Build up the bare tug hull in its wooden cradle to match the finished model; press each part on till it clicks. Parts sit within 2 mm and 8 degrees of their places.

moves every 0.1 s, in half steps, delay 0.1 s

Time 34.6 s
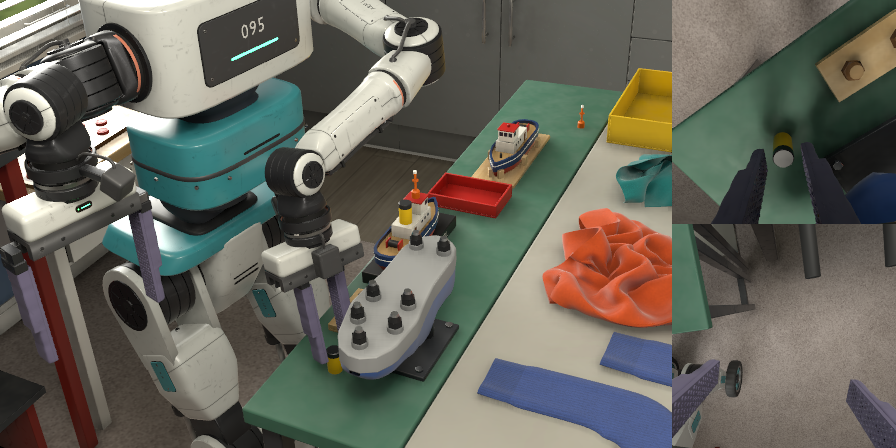C531 R422648454500600500429500429128e357608480 L482701499512598483582500557035e517619571

L500512500
hold
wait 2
L500500500500500500465
hold
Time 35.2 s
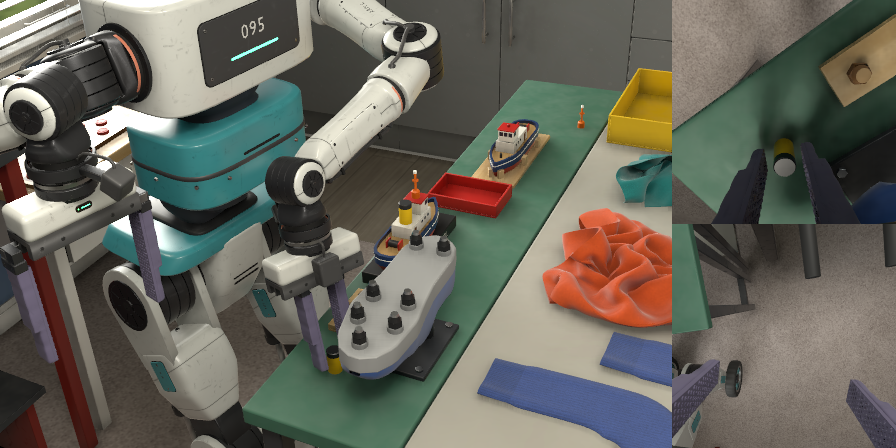C531 R422648454500600500429500429128e357608480 L482702499512598483582500557035e517620570

hold
hold
hold
hold
L500496500
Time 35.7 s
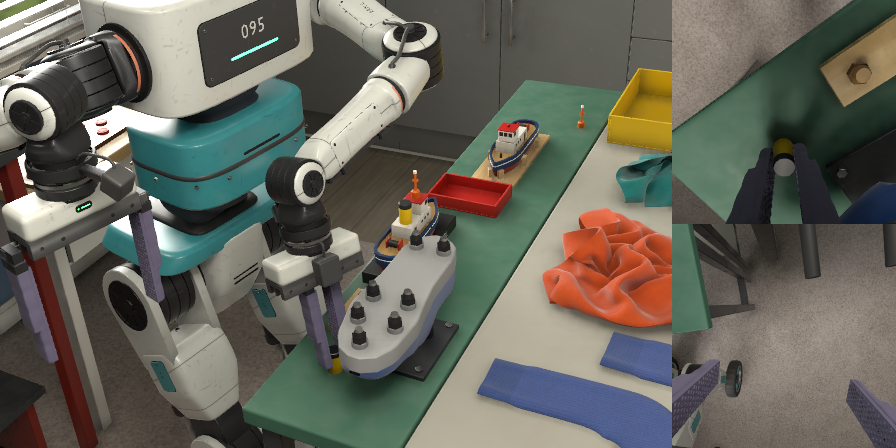C531 R422648454500600500429500429128e357608480 L482702499512598483582500557020e517620570

L500490500
L500468500
L500434500
L500406500
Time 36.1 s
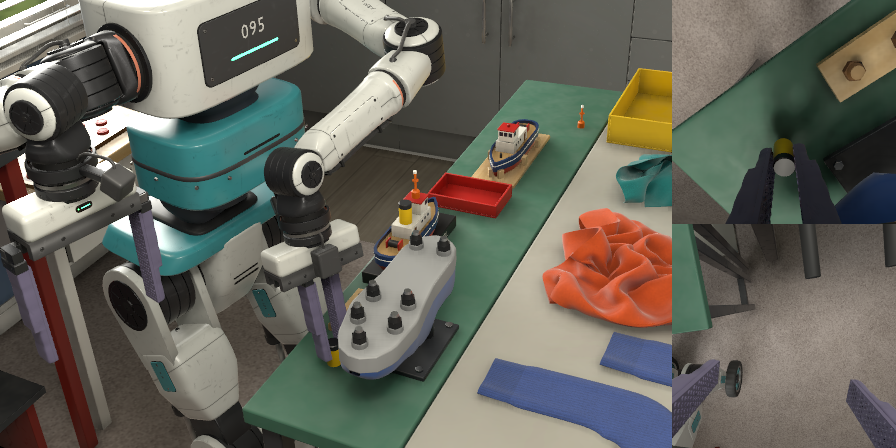C531 R422648454500600500429500429128e357608480 L482694499512598483582500557020e518616571

L500390500
L503382503
L505380511
L518396530502504499500
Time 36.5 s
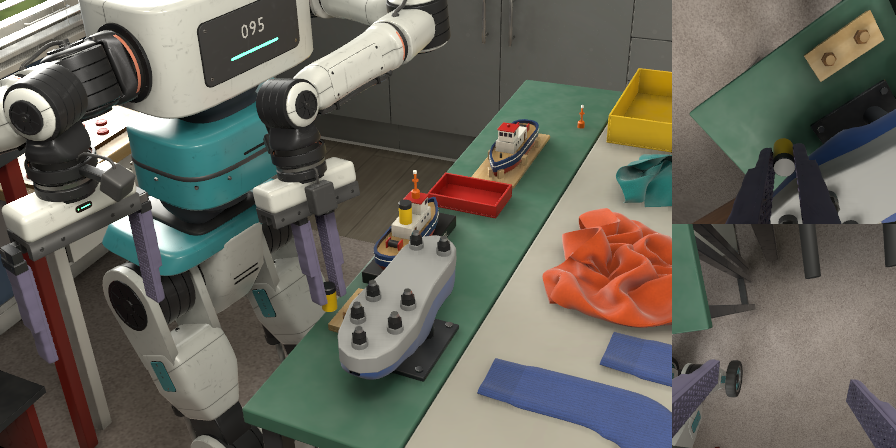C531 R422648454500600500429500429128e357608480 L483669500512598483582500557020e520603572

L535420558502510499500
L550452583500512500500
L558486600501514502500
L561506605502514501500
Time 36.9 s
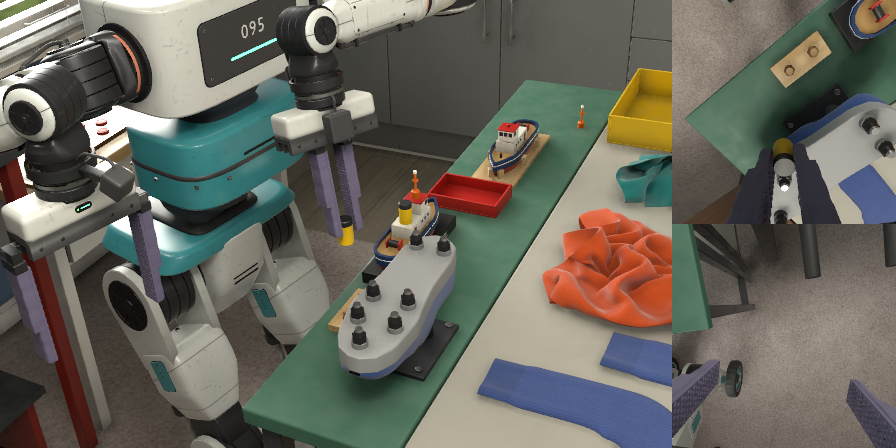C531 R422648454500600500429500429128e357608480 L493657517510598481587501550020e536597586

L561514605504514501500
L560516607504514499500
L560514607502516499500
L560514607502516501500
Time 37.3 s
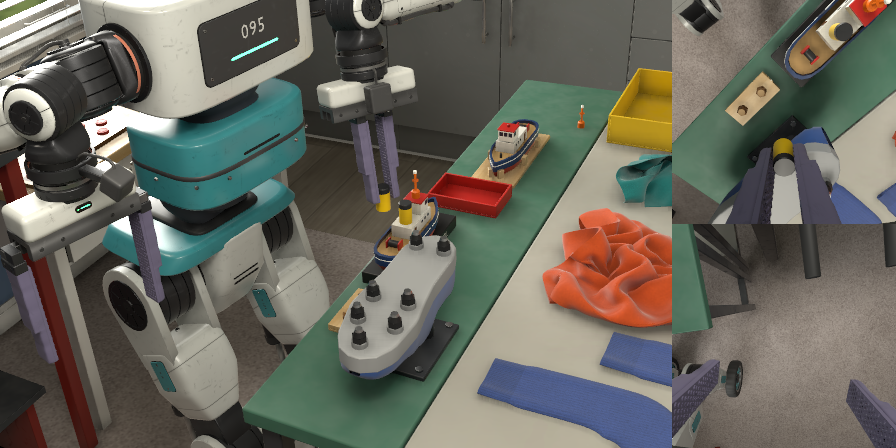C531 R422648454500600500429500429128e357608480 L506659540509597479592500539020e551600610

L560514607504514501500
L559514605504514499500
L559514605502516499500
L560516607502516501500
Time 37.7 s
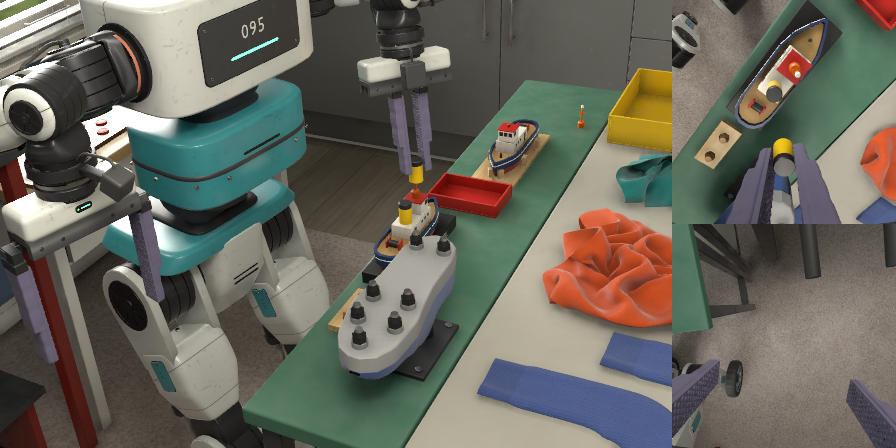C531 R422648454500600500429501429128e357608480 L520661563507598479596500528020e556605640

L560514607502514501500e475514650
L559514605502514501500e458512651
L559514605502516499500e441512643
R500500500 L561512605502516499500
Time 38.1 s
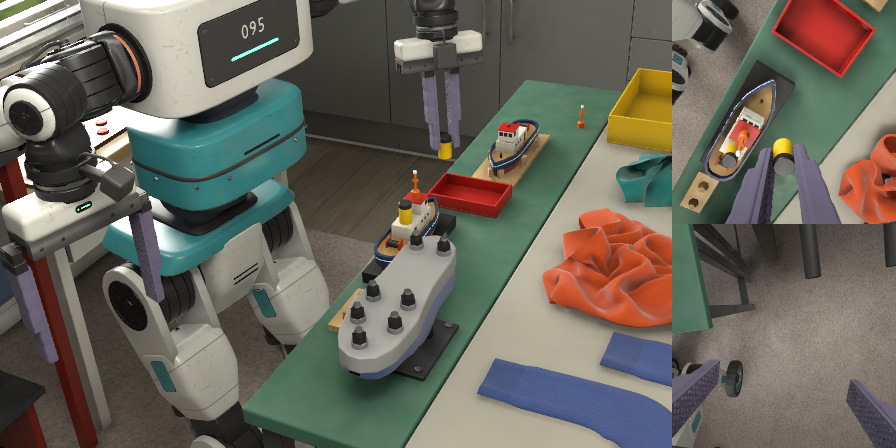C531 R422648454500600500429500429128e357608480 L533664587504598479599500517020e547608674

L559510605502514499500
L559512605502514499500
L559512603502516499500
L561510605502516499500
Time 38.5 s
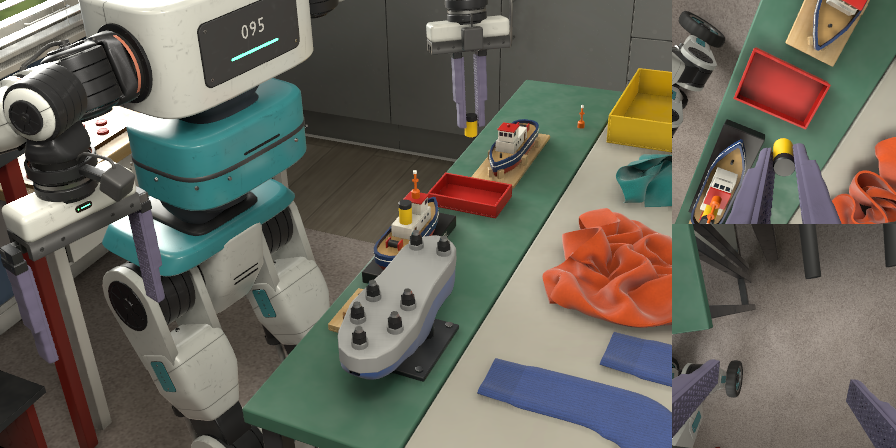C531 R422648454500600500429500429128e357608480 L547667610501598479600500505020e528610697

L561510605502514499500
L559512605502514499500
L559512605502516499500e456504528
L558518601502516499500e466508519
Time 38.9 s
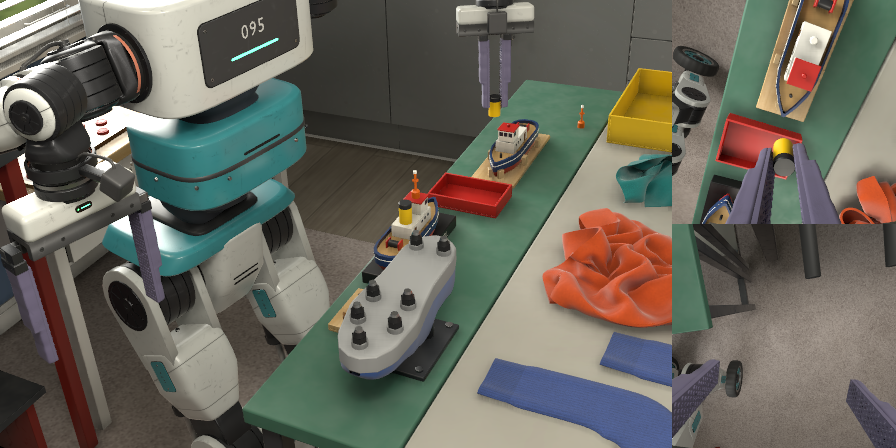C531 R422648454500600500429500429128e357608480 L560669634498598479600501494020e514610706

L557532598501514498500
L545548580501512498500
L530562549502508499500
L516558524
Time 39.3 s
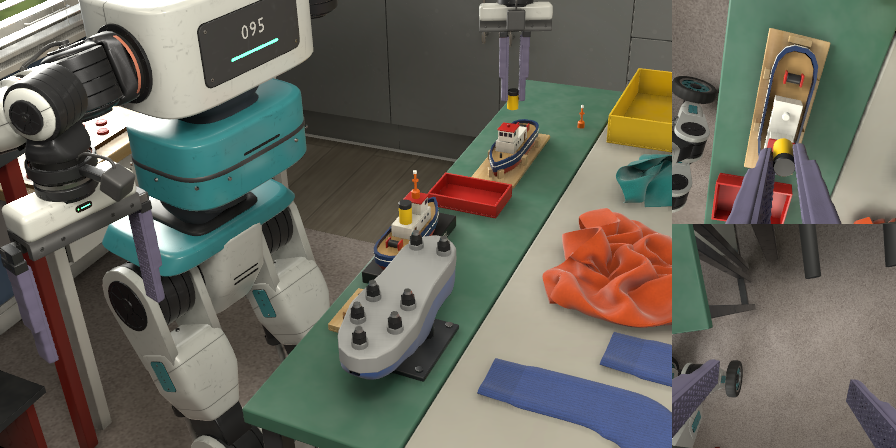C531 R422648454500600500429500429128e357608480 L570679651496598479599501486020e511610708

L507536508501502498500
L502514501
L499504498
hold
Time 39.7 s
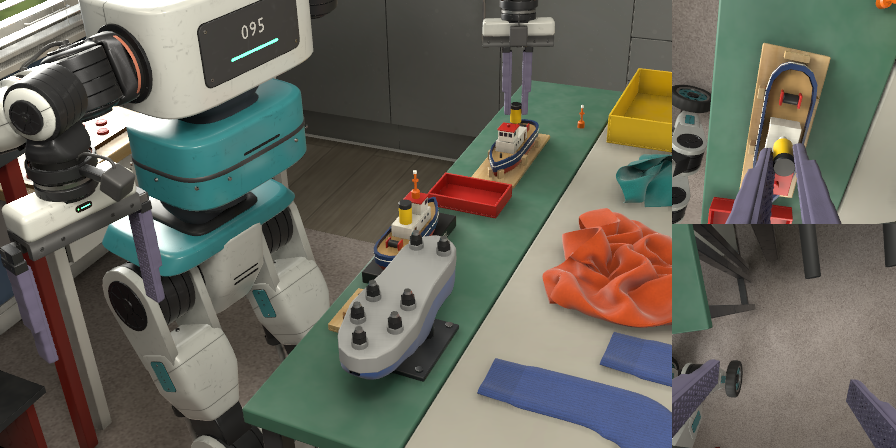C531 R422648454500600500429500429128e357608480 L571684652497598480599500485020e511609708

hold
hold
L500504500
L500508500
L500510500
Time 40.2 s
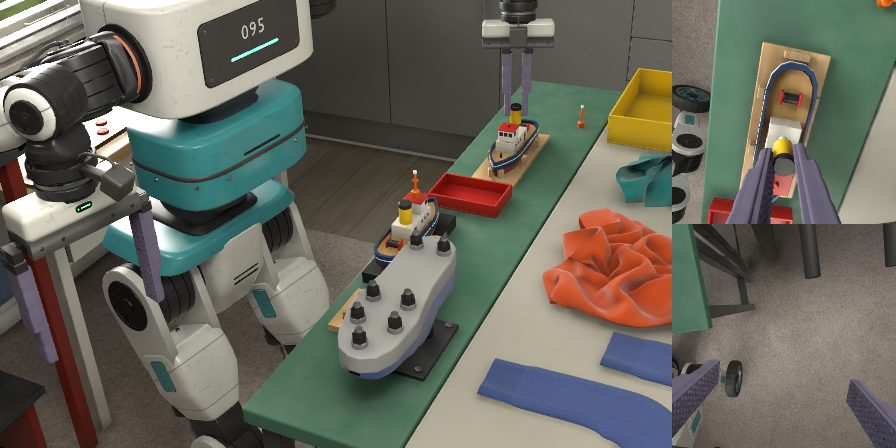C531 R422648454500600500429500429128e357608480 L571685652497598480599500485020e511609708

L500512500
L500512500
L500512500
L500514500
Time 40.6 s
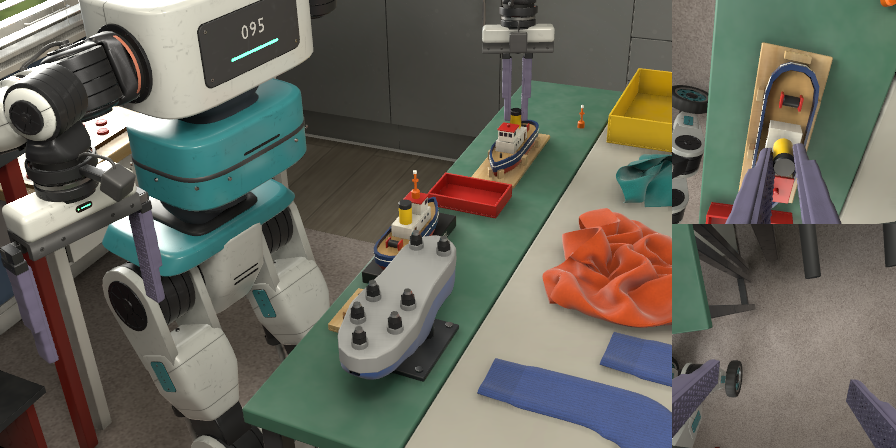C531 R422648454500600500429500429128e357608480 L571687652497598480599500485020e511609707

L500514500
L500518500
L500522500
L500522500
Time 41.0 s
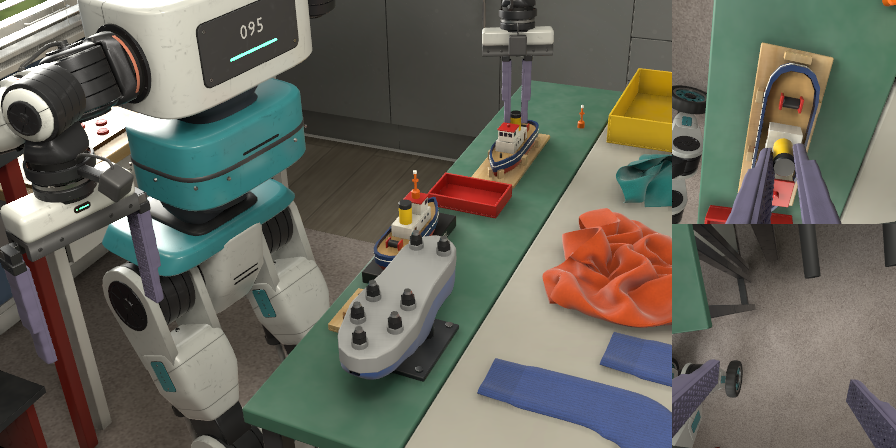C531 R422648454501600500430500429128e357608480 L571688652497598479599499485020e512609707

hold
L500516500
L500510500
L500504500
L500498500e501508502
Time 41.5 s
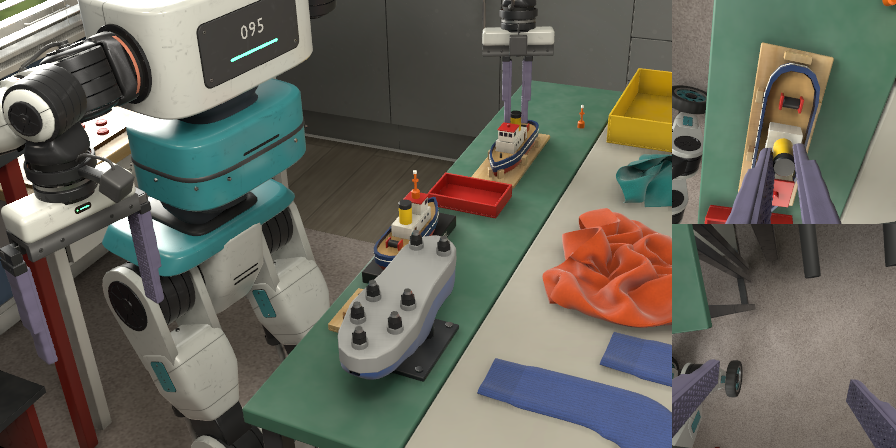C531 R422648454500600500429500429128e357608480 L571688652497598480599500485020e512609707

hold
hold
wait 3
L498498501
hold
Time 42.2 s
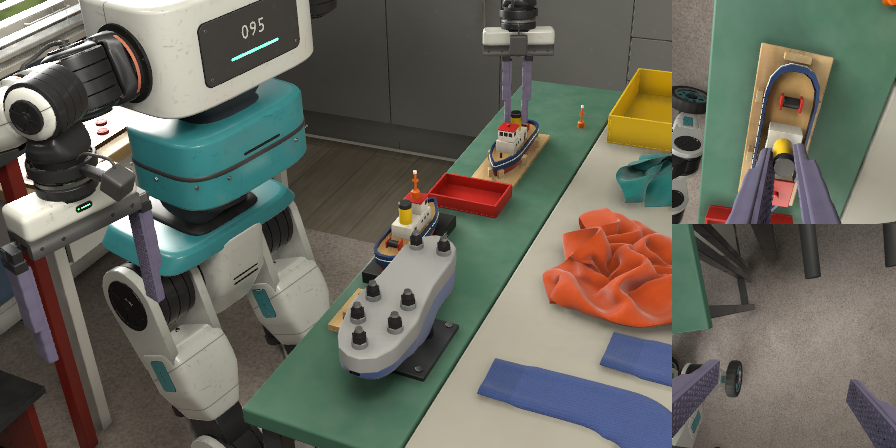C531 R422648454500600500429500429128e357608480 L571688652497598480599500485020e511610708

hold
hold
L500498500500500500513
hold
L500500500
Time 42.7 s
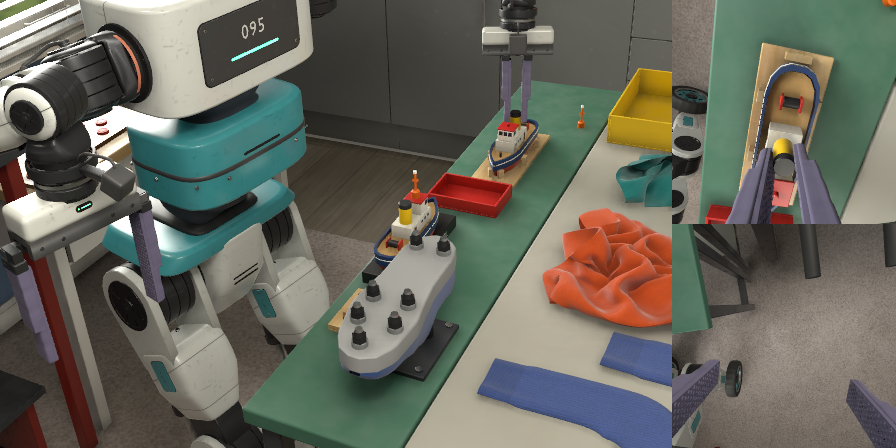C531 R422648454500600500429500429128e357608480 L571688652497598480599500485025e511610708

hold
hold
hold
L500496500
L500488500
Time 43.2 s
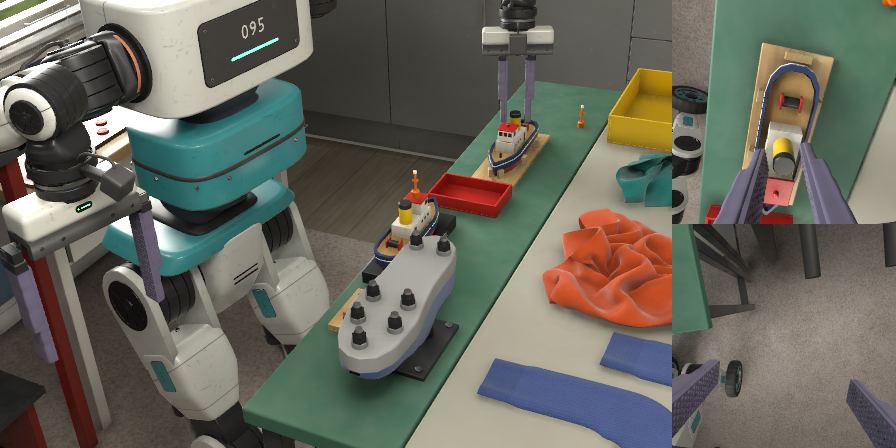C531 R422648454500600500429500429128e357608480 L571687652497598480599500485033e511610708

L501468502
L503438503
L526442517504498501500
L565480543510496499500
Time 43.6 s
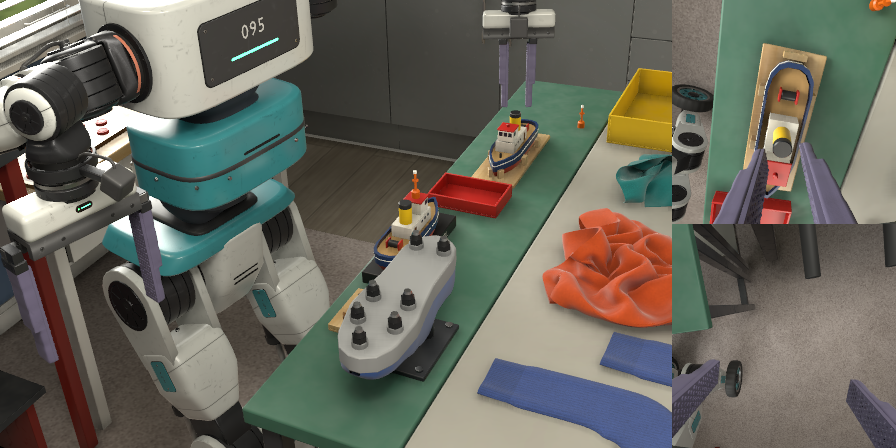C531 R422648454500600500429500429128e357608480 L573677654498598481599500485033e512609707

L590514560514496498500
L596530567515496500500
L596536567516496497500
L593538566516494497500
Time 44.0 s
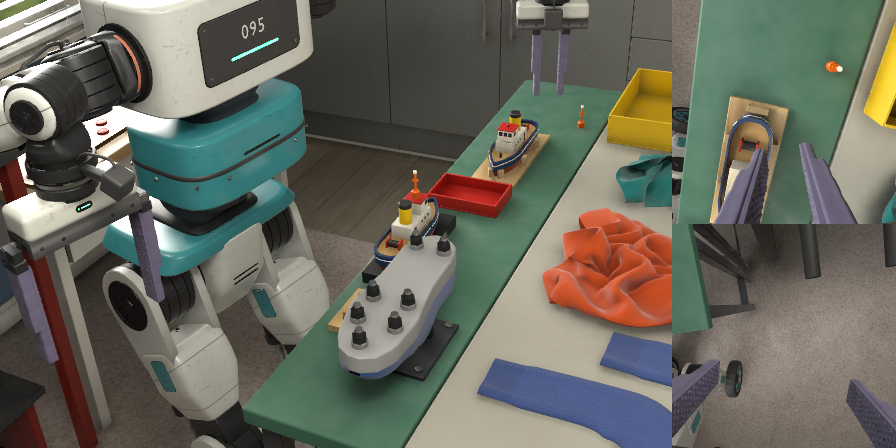C531 R422648454500600500429500429128e357608480 L593682667498600491599501488033e524610700

L585540560516494497500
L570542550513496496500
L548536533510498497500
L524524518
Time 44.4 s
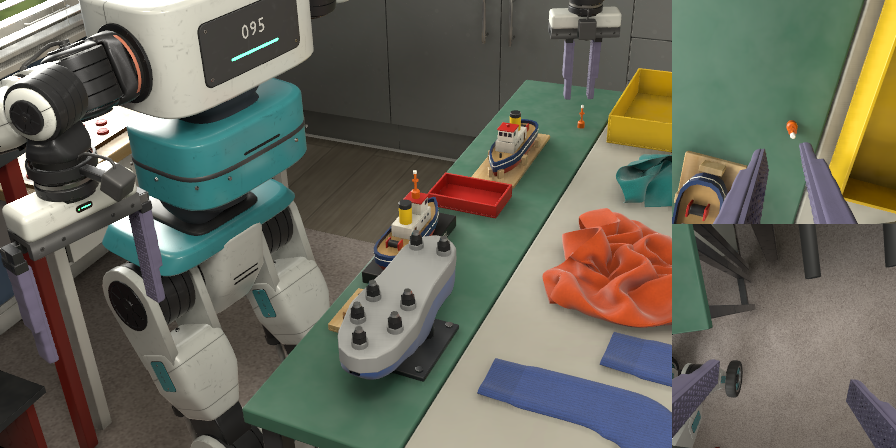C531 R422648454500600500429500429128e357608480 L608690678499600499600501492033e535612690

L508514506
hold
L500502500501500498500
L501500502
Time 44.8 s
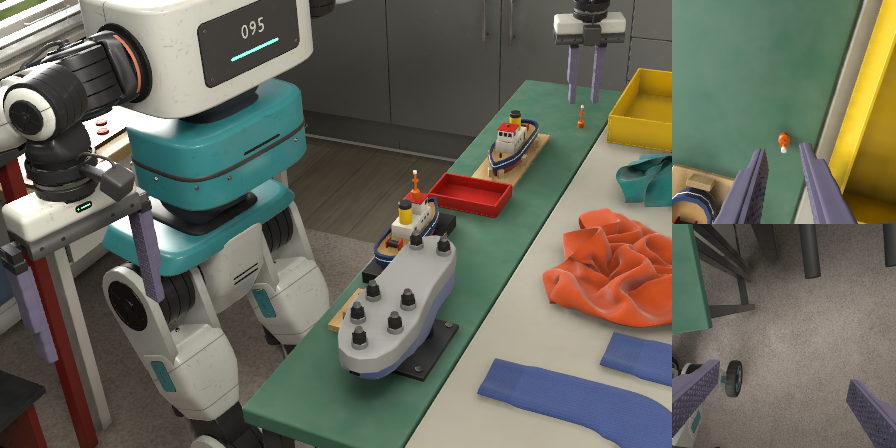C531 R422648454500600500429500429128e357608480 L609692678500600500600500492033e536613689

hold
hold
L500512500500500500495
L501526502
L501544502
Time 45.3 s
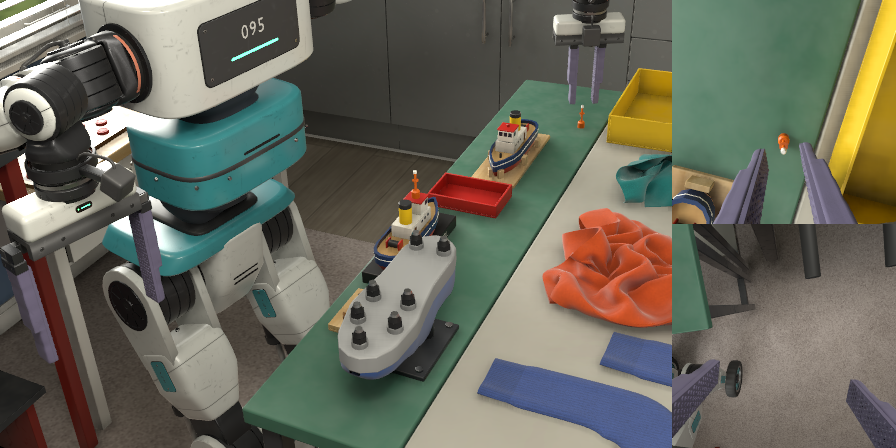C531 R422648454500600500429500429128e357608480 L609694679500600500600500492033e536613689

L499556502
L499548502
L501532502
L501518502
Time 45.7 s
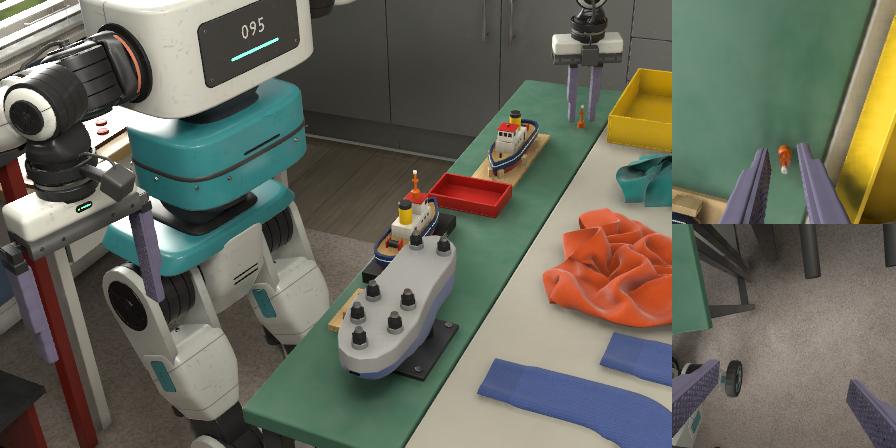C531 R422648454500600500429500429128e357608480 L609704679500600500600500492028e538615687

L500510500
hold
L500500500
hold
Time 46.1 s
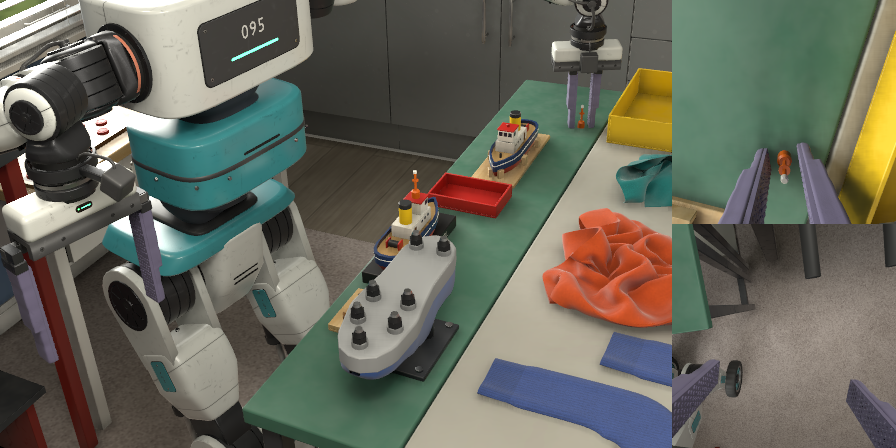C531 R422648454500600500429500429128e357608480 L609706679500600500600500492028e538616687

hold
L500500500500500500472
hold
hold
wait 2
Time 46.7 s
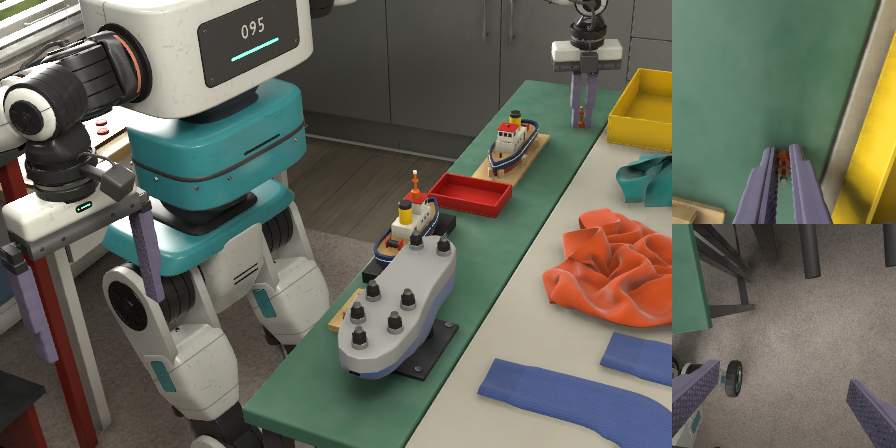C531 R422648454500600500429500429128e357608480 L609706679500600500600500492013e538616687

hold
L500498500
L500494500
L498484499
L491456492
L481430485
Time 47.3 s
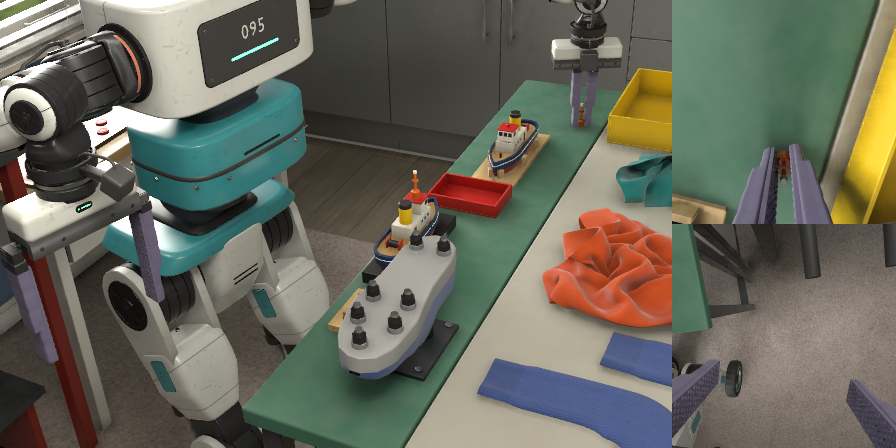C531 R422648454500600500429500429128e357608480 L609703679500600500600500492013e536614689

L459424469500502500500
L439430450499504502500
L424442437499504502500
Re501500502 L416456431499504502500e459498531
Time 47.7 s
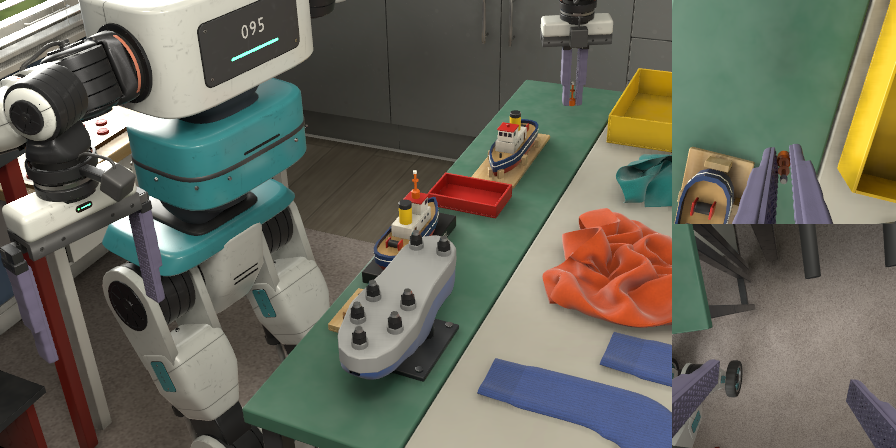C531 R422648454500600500429500429128e357608480 L599687670501600500599499490013e527610698

L413464428499504502500
L413466426499504502500
L411472427
L413480428499504504500
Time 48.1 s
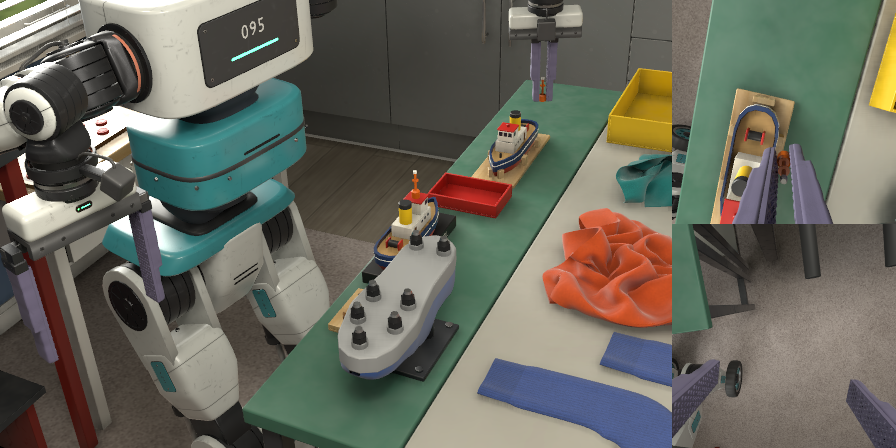C531 R422648454500600500429500429128e357608480 L580678655502600500599498487013e520610703

L430504442
L450528461499502502500
L475528478
L491518492
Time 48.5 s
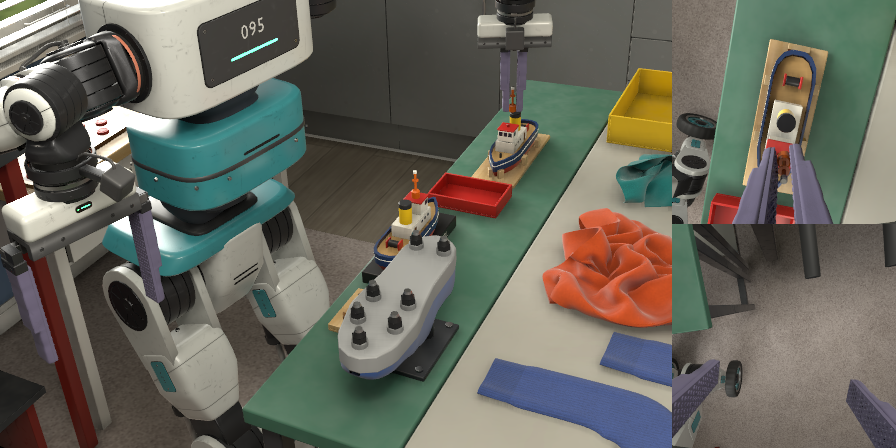C531 R422648454500600500429500429128e357608480 L566680644501600501599499485013e520609703

hold
hold
hold
L500504500
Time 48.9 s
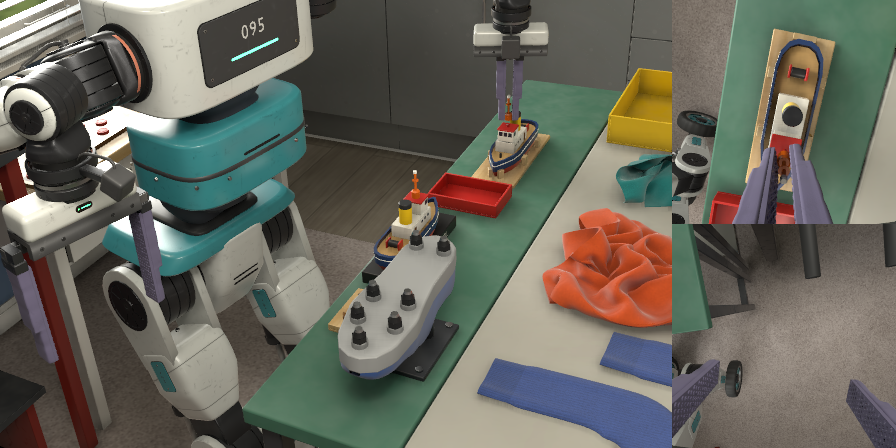C531 R422648454500600500429500429128e357608480 L566682643500600500599500485013e520609703

L501510502
L501512502
L500510500
L500510500
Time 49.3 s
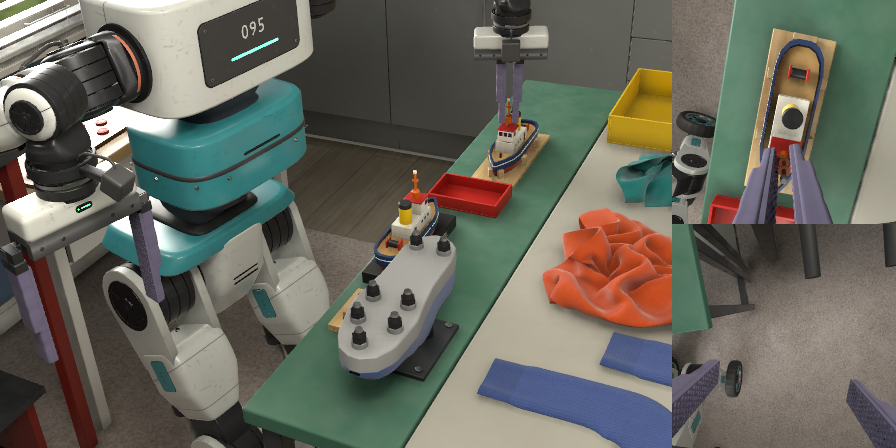C531 R422648454500600500429500429128e357608480 L566684644500600500599500485013e520609703

L500510500
L500512500
L500514500
L500516500
